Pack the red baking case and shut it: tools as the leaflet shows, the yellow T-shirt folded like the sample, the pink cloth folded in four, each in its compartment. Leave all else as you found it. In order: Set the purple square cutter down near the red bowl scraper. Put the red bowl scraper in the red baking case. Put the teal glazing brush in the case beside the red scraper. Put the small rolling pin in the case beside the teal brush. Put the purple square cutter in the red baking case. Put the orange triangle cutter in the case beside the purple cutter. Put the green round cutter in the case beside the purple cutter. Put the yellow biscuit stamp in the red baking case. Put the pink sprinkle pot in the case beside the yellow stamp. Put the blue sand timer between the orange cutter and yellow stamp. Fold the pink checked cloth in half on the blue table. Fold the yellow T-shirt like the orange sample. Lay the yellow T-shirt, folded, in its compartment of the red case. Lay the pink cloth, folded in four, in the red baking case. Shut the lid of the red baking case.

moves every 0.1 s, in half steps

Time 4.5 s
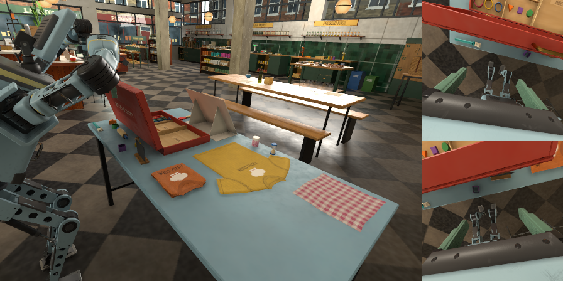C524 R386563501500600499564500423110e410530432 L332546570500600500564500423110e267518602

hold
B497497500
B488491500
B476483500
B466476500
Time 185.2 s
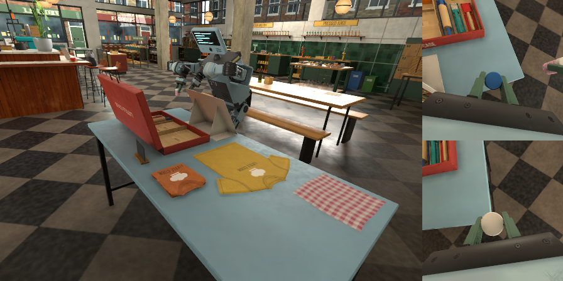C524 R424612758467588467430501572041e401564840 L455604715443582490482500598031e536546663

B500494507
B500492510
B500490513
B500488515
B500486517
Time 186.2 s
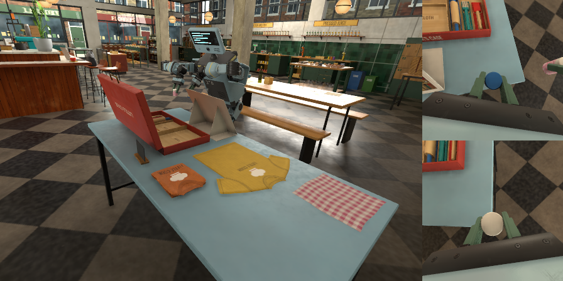C524 R419612753472588463421501561041e386564832 L456604715445582482469500595031e543546674

B500475532
B501474534
B501472536
L499500498 B501470537
B501469539
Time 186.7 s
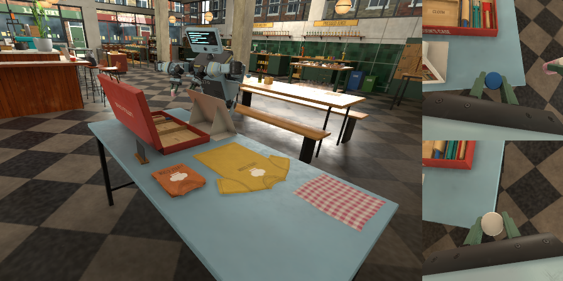C524 R416612749477588459413501550041e372564823 L457604716448582475456500590031e549546687

B501467541
B501466543
B502465544
B502465545
B502464546
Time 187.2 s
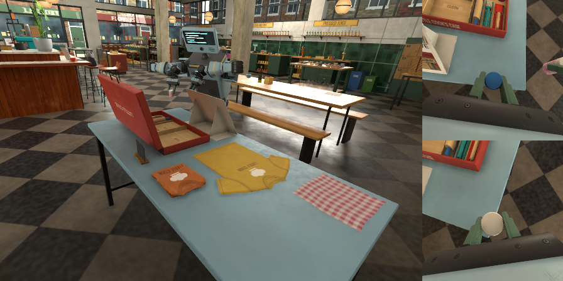C524 R412612742484588456406501534041e357564808 L459604716453582466441500581031e554546703

B501463547
B501462548
B502461549
B502461549
B502460550
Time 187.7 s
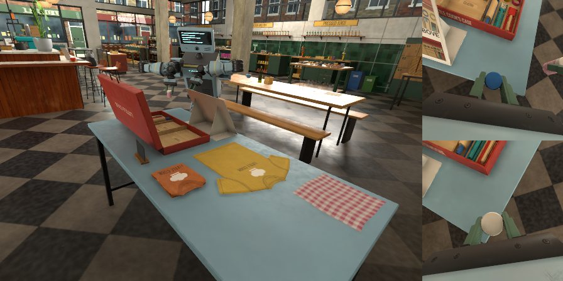C524 R409612734493588454401501516041e343564789 L460604718460582458427500569031e556546722

B502460551
B502460551
B502460551
B502460550
B502460550
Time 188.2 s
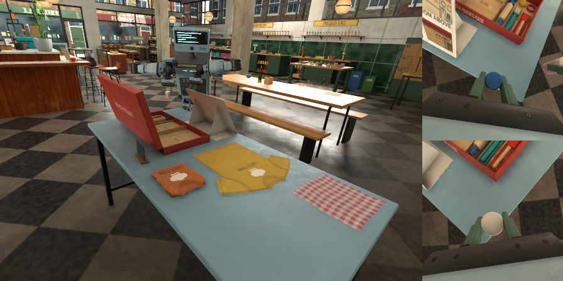C524 R408612726501588453400501499041e333564766 L461604719468582452416500555031e554546742

B501461550
B501461550
B502462549
B502462548
B502463546
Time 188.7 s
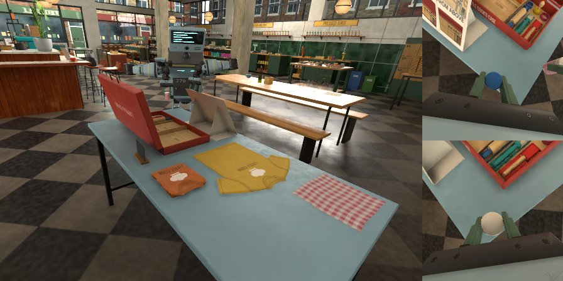C524 R409612718510588454402501480041e327564743 L462604721478582447408500538031e549546761

B501463546
B501464545
B501466544
B502467542
B502468540
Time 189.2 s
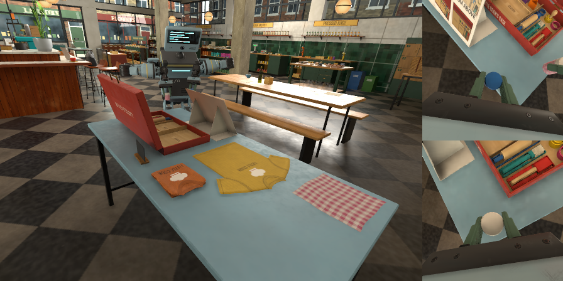C524 R411612710518588457407501462041e326564721 L462604722488582443402500520031e541546777

B501469539
B501471537
B501472535
B500474533
B500476531
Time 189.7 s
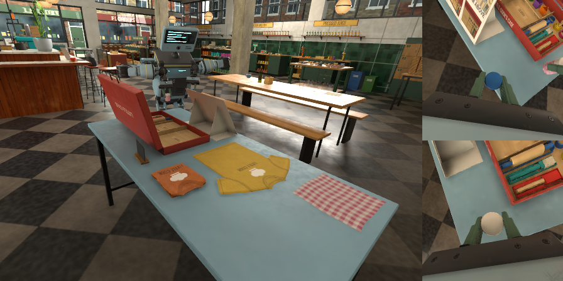C524 R413612704524588460413501450041e327564703 L462604723496582442400500507031e533546788

B501477529
B501479527
B500481524
B500483522
B500484519
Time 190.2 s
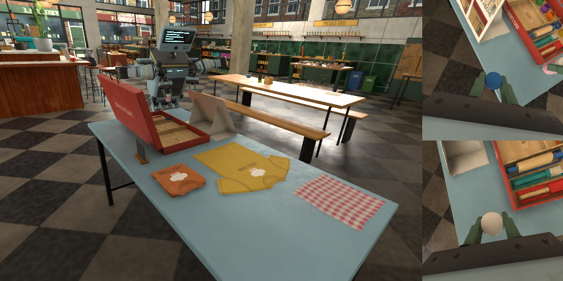C524 R415612700528588462419501442041e330564691 L462604725501582442400500497031e526546796

B500486517
B500489514
B501491512
B500493509
B500495506
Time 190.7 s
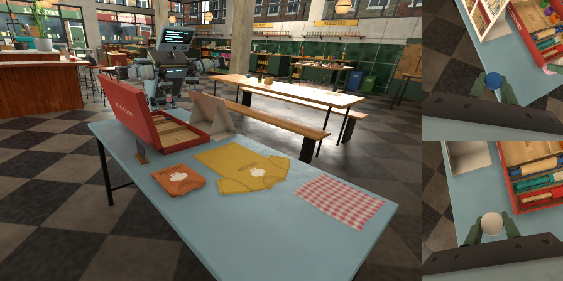C524 R416612698529588464421501438041e332564684 L462604725504582442400500493031e522546800

B500497504
hold
B500496500
B500491499
B500484500
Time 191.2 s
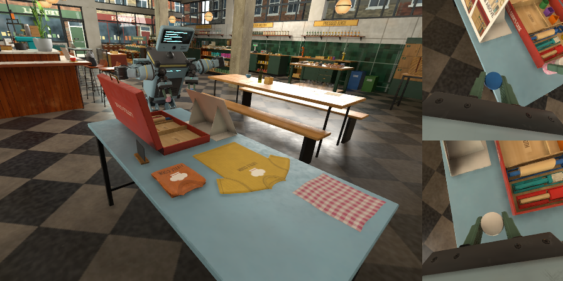C524 R414612697529588464422500438041e331564683 L460604724504582442400500492031e521546799

B500479500
B500474500
B500471500
B500468500
B500466500
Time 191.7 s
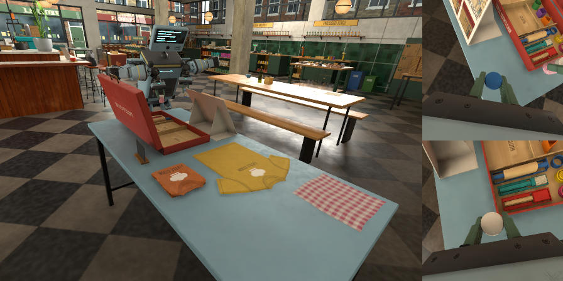C524 R403612689529588464422501438041e319564674 L449604716504582442400500492031e509546791

B500465500
B500465500
B500466500
B500469500
B500472500
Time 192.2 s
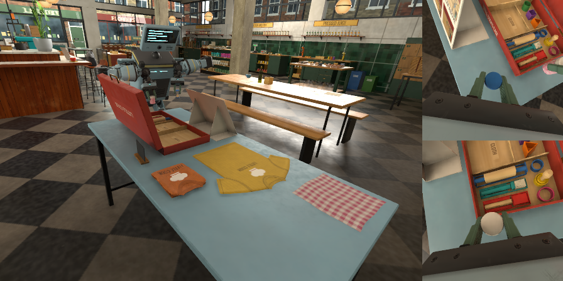C524 R386612677530588464422501438041e303564663 L432604704504582443400500492031e493546780

B500475500
B500480500
B500485500
B500491500
B500496500
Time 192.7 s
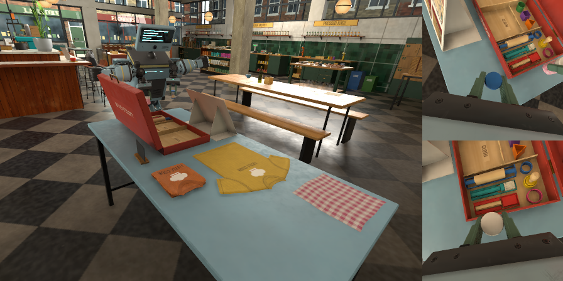C524 R379612672530588464422501438041e295564658 L425604699504582443400500492031e485546774

B502495500
B505489500
R498502496500502500500 B508481500
B511474500
B513470500
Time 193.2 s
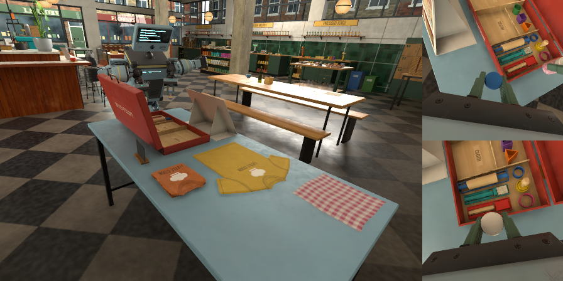C524 R374613664529588463421500439041e291564651 L420604690504582442400500492031e481546767

B513469500
B512471500
B511475500
B509480500
R502498504 B505487500
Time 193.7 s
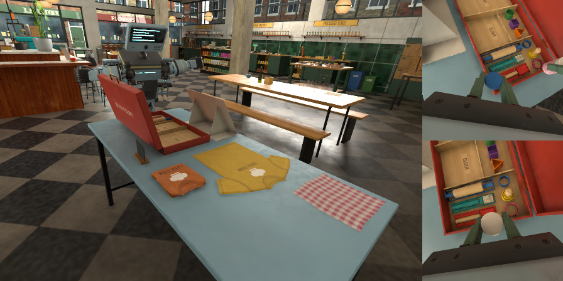C524 R366613651529588464421501439041e282564637 L412604678504582443400500492031e472546754

hold
hold
hold
hold
hold
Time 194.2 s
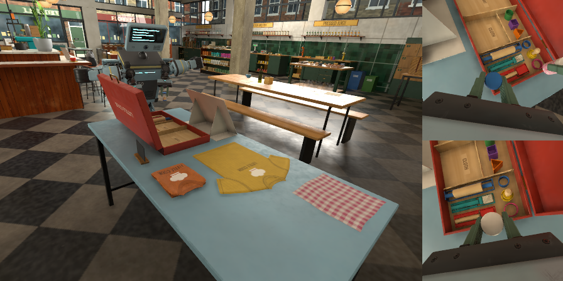C524 R366612651529588463421500438041e282564636 L412604677504582442400500492031e471546753

R499500498
hold
hold
hold
R491504482
R480510465
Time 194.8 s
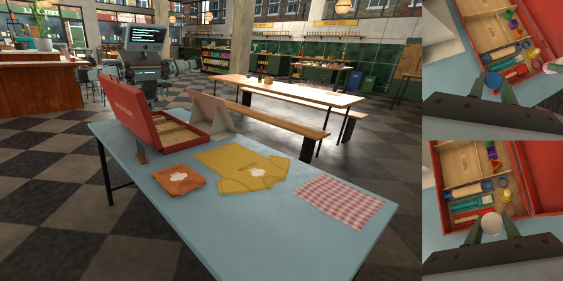C524 R365613649529588463421500438041e280564636 L412604677504582442400500492031e471546753

R472520454
R471532452498500501500
R476542461
R480546474
R487542487
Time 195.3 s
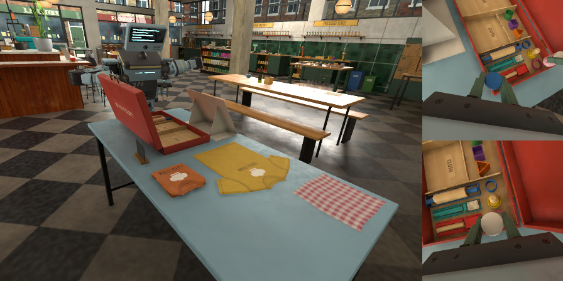C524 R358622639529588463421500438041e269569639 L412604677504582442400500492031e471546753

R493532495
R497518499
hold
R500500500
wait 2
R501502497
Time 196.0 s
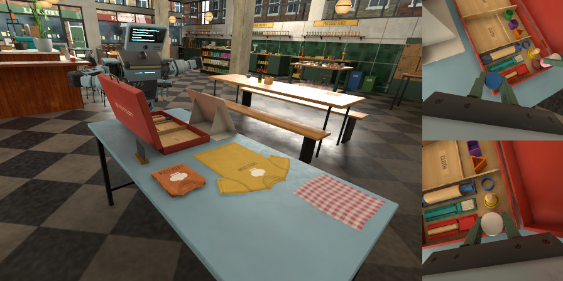C524 R358627638529588463421500439041e268571640 L412604677504582442400500492031e471546753

R502506495
R502510495e502498499
R503512496e504496498
R502510499
R500510500
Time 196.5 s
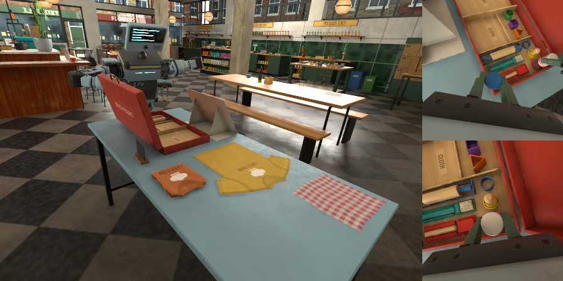C524 R358629637529588463421500439041e269571640 L412604677504582442400500492031e471546753

R500510500
R500510500
R500510500
R500512500
R500512500
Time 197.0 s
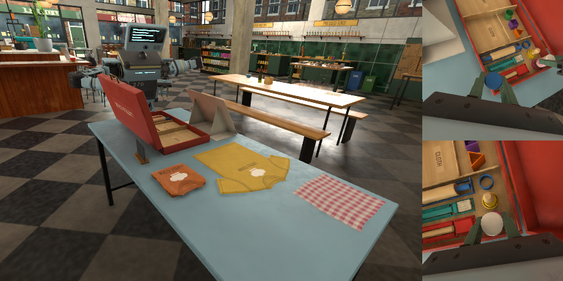C524 R358632637529588463421500439041e269573640 L412604677504582442400500492031e471546753

R500510500
R501510502
R501512502
R500512500
R497510499
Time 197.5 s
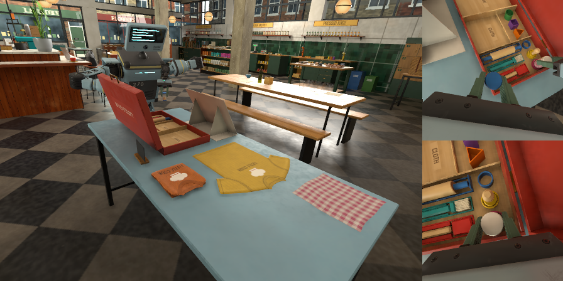C524 R358635637529588463421500439041e269574640 L412604677504582442400500492031e471546753

R498510501
R500510500
R502510499
R500508500
R498506501
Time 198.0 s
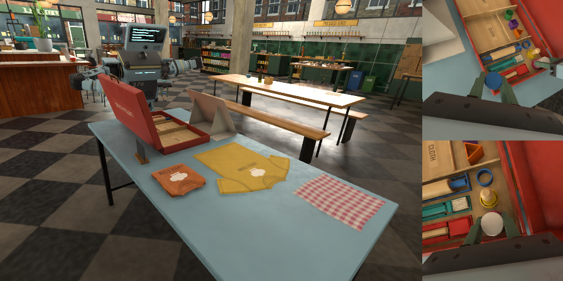C524 R358638637529588463421500439041e269576640 L412604677504582442400500492031e471546753

R500506500
R500506500
R500500500
hold
hold
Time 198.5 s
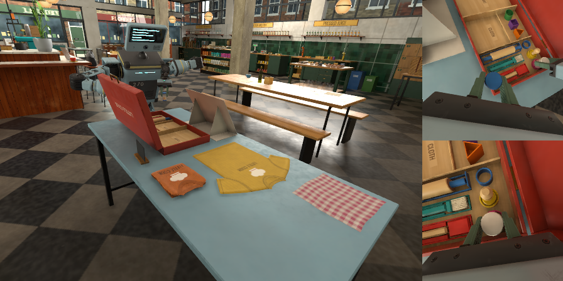C524 R358638637529588463421500439041e269576640 L412604677504582442400500492031e471546753

hold
hold
hold
R500500500500500500511
hold
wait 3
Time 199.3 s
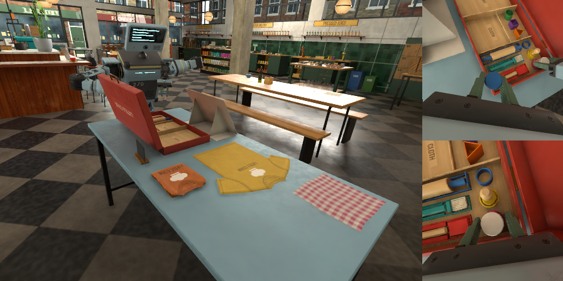C524 R358639637529588463421500439052e269576640 L412604677504582442400500492031e471546753

R497488504
R493472508
R493476508 Le504516500
Le508538498
Le510546497
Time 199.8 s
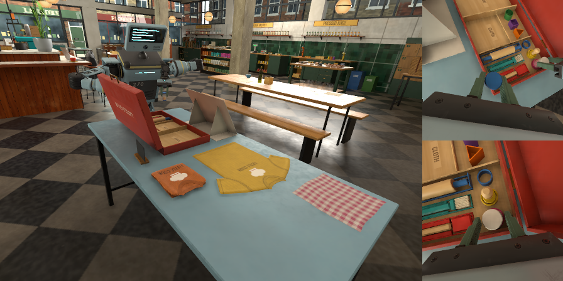C524 R357634638529588463421500439052e268574640 L412604677504582442400500492031e472550752

Le504548496
Le505548497
R496486506500500500503 L499502489e496538488
R489460514 L495504467
R485454519503500501500 L487506444500502500500
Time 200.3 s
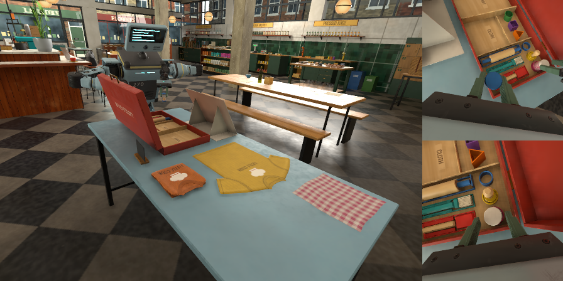C524 R356629640529588463421500439055e267573640 L411605672504582442400500493031e472561750

R485470519507498505500 L481510422500504500500
R484482521512498510500 L478514412500504500500
R479482529518498513500 L476516411500504500500
R472480534521498516500 L471518416500504500500
R468478539520498517500e496476500 L466520419500504500500
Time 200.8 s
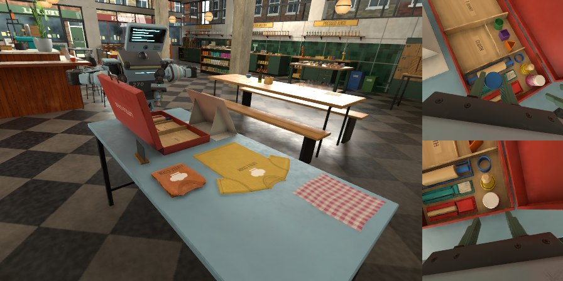C524 R349623648519595477422500437055e265569641 L404609649502582443400500496031e461563734

R462478535519498515500 L461520423500504500500
R451480527516498514500 L459522427498506501500
R437480518515500512500 L453524429
R425478511514498511500 L449524434500502500500
R426482504512498510500 L443526435500502500500
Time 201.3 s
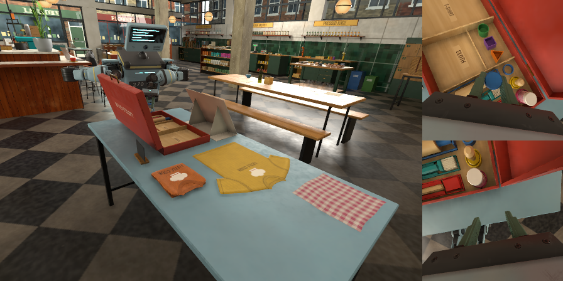C524 R333617654508599491424501436055e255565646 L392615629500582443400500500031e444567720

R440488501508500507500 L441528436
R462492501505500506500 L443534439
L444542447
L455544460
L471538474
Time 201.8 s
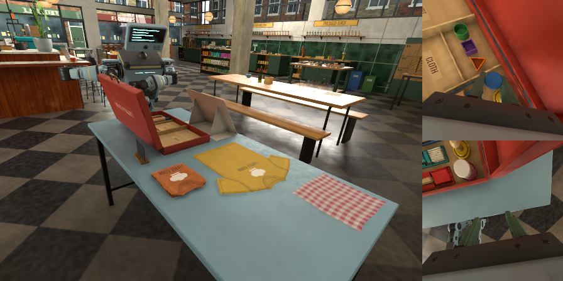C524 R326616654505600495424500436055e248564650 L378626615500582443400500500031e422573710

L485528488e473526496
hold
R500500500 L500504500
hold
hold
hold
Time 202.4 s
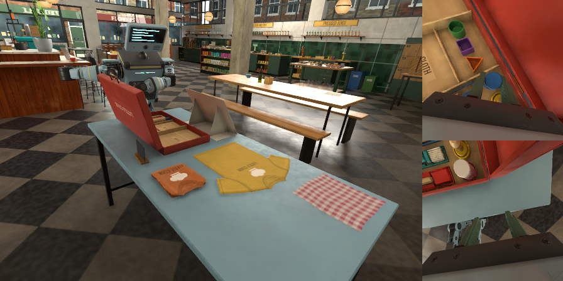C524 R326616654505600494424500436055e248564650 L376628614500582443400500500031e419577710

Le499516503
Le497526504
L500502500
L499506498e494514501
L499508498
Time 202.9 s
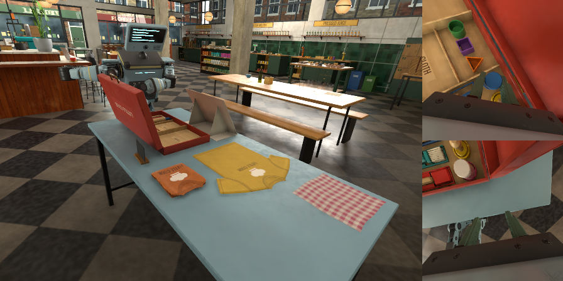C524 R326616654505600494424500436055e248564650 L376629614500582443400500500031e418581710

L497510499
L499510498
L500510500
L500510500
L500510500
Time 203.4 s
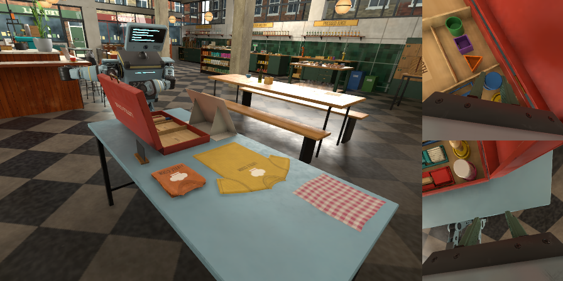C524 R326616654505600494424500436055e248564650 L376632614500582442400500500031e417583711

L500512500
L500512500
L500510500
L500510500
L500510500
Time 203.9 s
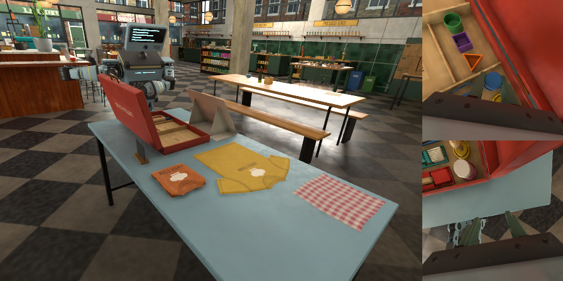C524 R326616654505600494424500436055e248564650 L376635614500582443400500500031e416584711

L500510500
L500510500e496514502
L500508500e497514504
L500506500
hold
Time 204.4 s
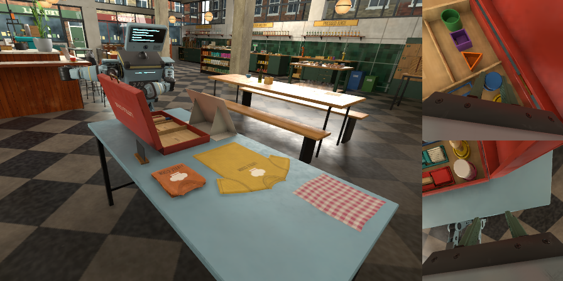C524 R326616654505600494424500436055e248564650 L376637614500582442400500500031e416586711

hold
hold
L500500500
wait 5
L500500500500500500510
L500500500500500500505
hold
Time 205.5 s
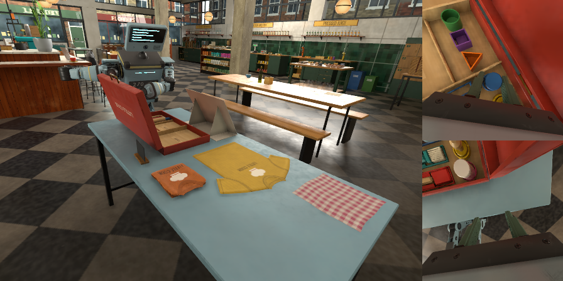C524 R326616654505600494424500436055e248564650 L376637614500582442400500500036e416586711

hold
L500500500500500500510
hold
hold
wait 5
R501496502501496502500 L501480506
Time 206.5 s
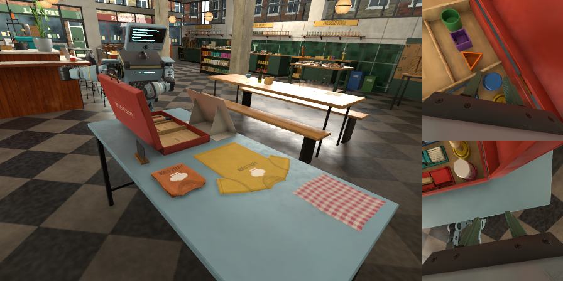C524 R326616654505600494424500436055e248564650 L376637614500582442400500500046e416586711

R502490504504492503497 L500456513
R505484506504488503500 L502438526502496499500
R505482506504484504497 L505430536504492500500
R505484506505482506500 L512430550508486503500
R506486508504482504500 L517434561513480503500
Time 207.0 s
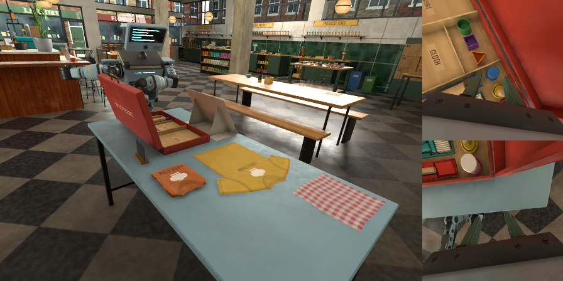C524 R327612655501600499432500426050e251563648 L377621622503583445400499494046e425579712

R508488507502482504500 L524436571514476502500
R507490505499482503500 L529442575514476502500
R507490505498482501500 L532452573514476502500e536482513
R508492507497482499500 L533462571514474502500
R508492507497482499500 L530472563513472504500
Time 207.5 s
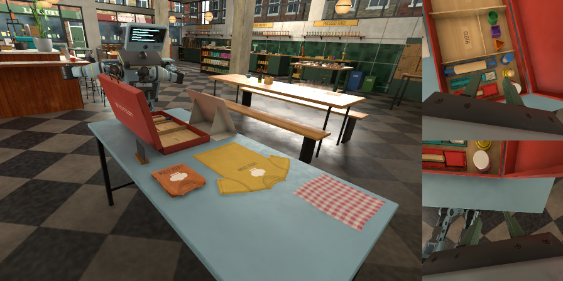C524 R329609657500600499444499417050e254562646 L384607640511589456403499474046e435572715

R507492505498482501500 L529478557510472506500
R507492505498482501500 L528482555508472507500
R510492506498482501500 L529484553508470507500e533476517
R510492506497482499500 L528486551510470506500e533452517
R510492506497482499500 L528484551510472506500e532448520
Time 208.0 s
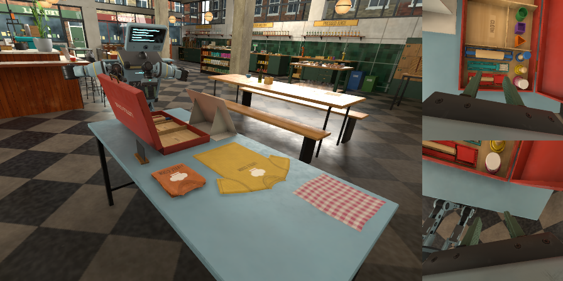C524 R332607659500600496462497408050e258561644 L393601657517593468415497447046e444566720

R508492507498482501500 L528484551508472507500e531456522
R508494507498482501500 L527488549508470507500e530462523
R510494506498482501500 L526490547508470507500e528464524
R510494506497482499500 L525490546508472507500e530464528
R510494506497482499500 L525492546508472507500e528462529
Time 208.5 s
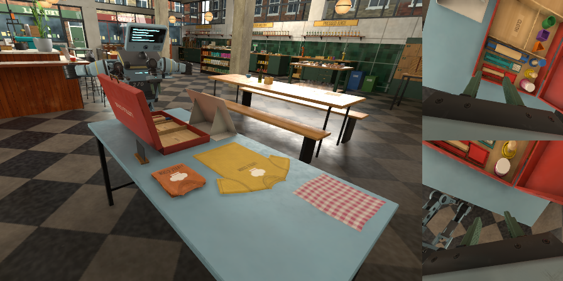C524 R334605661501600494478495403050e261560643 L400598670517596480433496426046e452555727

R510494506498482501497 L526492543508470507500e524462530
R510494506498482501500 L525492541508472507500
R510496506498482501500 L524496539508472507500
R510496506497482499500 L522500538508472507500
R510494506497482499500 L521496537505472506500e520486526
